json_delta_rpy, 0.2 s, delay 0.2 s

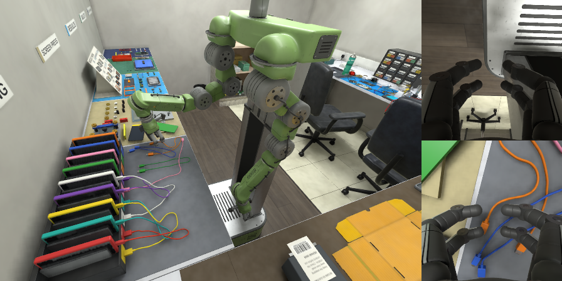R 430 -153 845, -18 -6 -98, -31 95 0, 24, tips 19 -20 131, 18 20 130, -18 20 131, -18 -20 130. L 18 197 462, -27 0 -96, 0 -100 0, 30, tips 18 23 147, 18 -23 147, -18 -23 147, -18 23 147. Base. Camera 457 675 1495, -29 -72 -63, -94 35 4

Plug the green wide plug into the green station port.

{"right": {"position": {"x": 16.7, "y": 42.7, "z": 2.0}, "rotation": {"roll": 0.9, "pitch": -3.2, "yaw": -4.3}}}
